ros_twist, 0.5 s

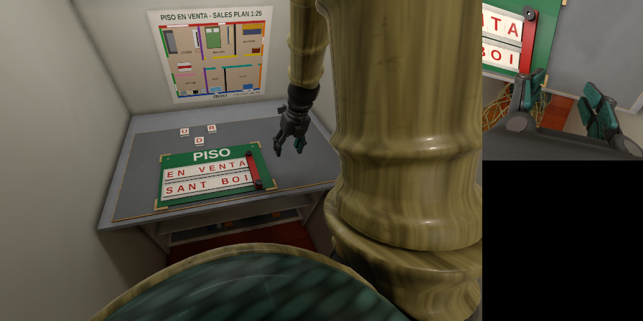R 503 -405 161, 0 1 -100, -24 -97 -1, 70. Head -25 48. Camera 122 -34 651, 61 -28 -74, -42 -91 0

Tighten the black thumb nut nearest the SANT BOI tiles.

twist: {linear: {x: 0.000, y: -0.004, z: 0.001}, angular: {x: 0.00, y: 0.00, z: 0.00}}
gripper: {position: 0.070}
head: {pan: 0.00, tilt: 0.00}
